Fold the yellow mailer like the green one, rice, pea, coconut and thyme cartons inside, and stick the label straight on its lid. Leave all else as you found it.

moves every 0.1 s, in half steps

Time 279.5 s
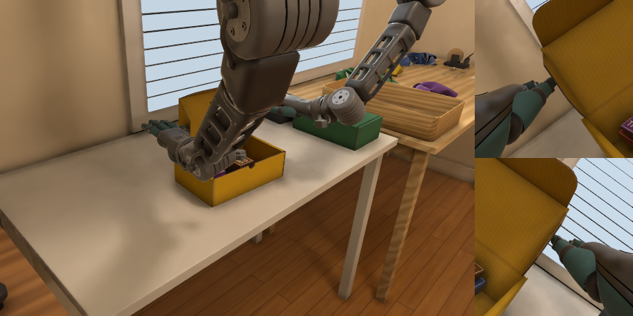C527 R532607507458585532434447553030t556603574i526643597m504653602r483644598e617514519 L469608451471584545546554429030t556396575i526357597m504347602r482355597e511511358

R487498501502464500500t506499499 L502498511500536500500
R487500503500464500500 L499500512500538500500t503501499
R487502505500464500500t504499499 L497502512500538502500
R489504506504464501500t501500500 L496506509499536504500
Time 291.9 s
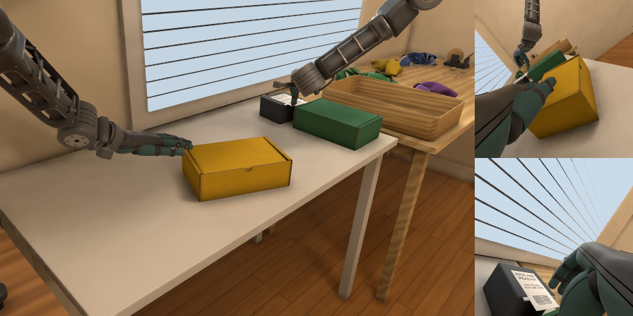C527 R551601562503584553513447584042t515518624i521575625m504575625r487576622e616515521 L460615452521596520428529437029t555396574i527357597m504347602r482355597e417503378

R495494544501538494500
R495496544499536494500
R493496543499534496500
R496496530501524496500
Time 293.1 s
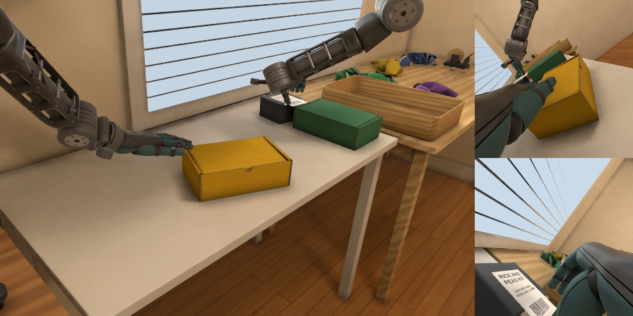C527 R551606575524584549536445576042t515518624i521575625m504575625r487576622e603526517 L460615452521596520428529437029t555396574i527357597m504347602r482355597e417503378

R508532520
R510524521
R512516521e497498516
R516506522
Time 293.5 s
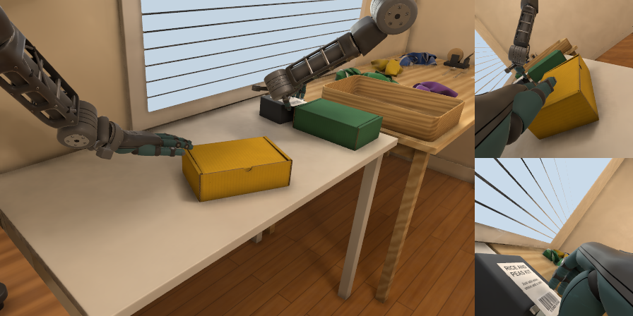C527 R553611579524584549536446576042t515518624i521575625m504575625r487576622e601527519 L460615451521596520428529437029t555396574i527357597m504347602r482355597e417503378

R514494519
R512486513
R509480508500496500500
R507478508500490500500
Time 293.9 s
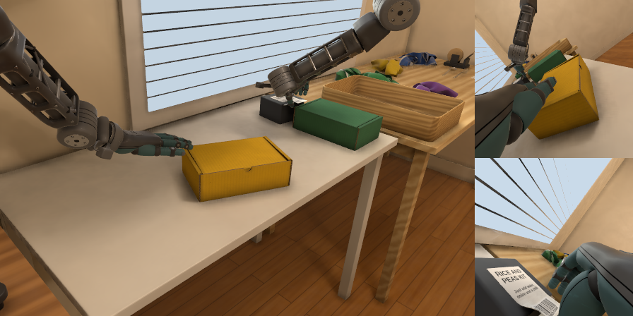C527 R556609582523584549536446576042t515518624i521575625m504575625r487576622e604525521 L460615452521596520428529437029t555396574i527357597m504347602r482355597e417503378

R503484505500490500500
R502492502
hold
R500500500
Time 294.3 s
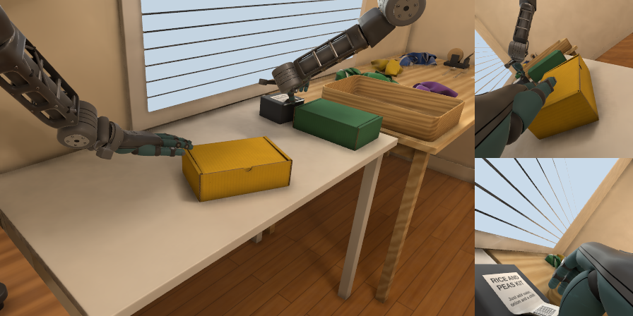C527 R556606583521584550532446578042t515518624i521575625m504575625r487576622e607523522 L460615452521596520428529437029t555396574i527357597m504347602r482355597e417503378

Rt500501500i500499500m500499500r500499500
R500500500500488500500t500504500i500498500
R500500502500474500500t500502500m500498500r500498500
R501500504500464500500t500504500i500497500m500499500r500498500
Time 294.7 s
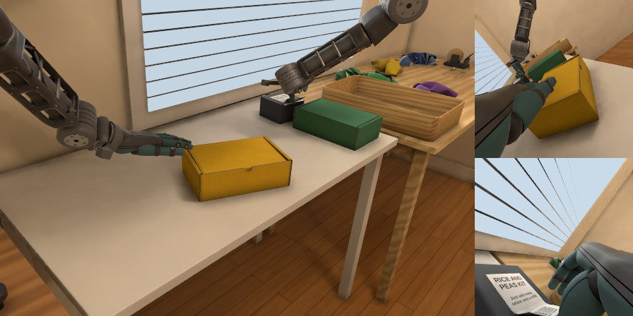C527 R556607583517584552525446580038t515521624i521574625m504574625r487575622e609520524 L460615452521596520428529437029t555396574i527357597m504347602r482355597e417503378

R499500504500462500500t500501500m500498500r500498500
R499500504500464500500t500504500i500498500m500499500r500498500
R500500502500464500500t499501500i500498500m500498500r500498500
R500500502500464500500t500503499i500498499m500499500r500498500e518462539
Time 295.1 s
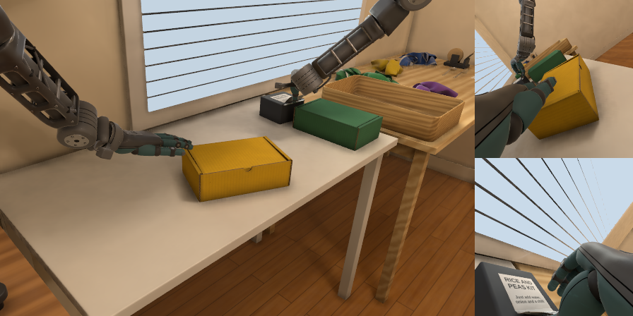C527 R555607584502584554503446584033t515524624i521571625m504572625r487572622e614513530 L460615452521596520428529437029t555396574i527357597m504347602r482355597e417503378

R502500502500462500500t500501500i500498500m500498500r500498500
R502500502500462500500t500503500i500498500m500499500r500497500
R502502500500464500500t500500501i500500501m500498501
R502502502500464502500t500501500i500499500m500499500r500497500
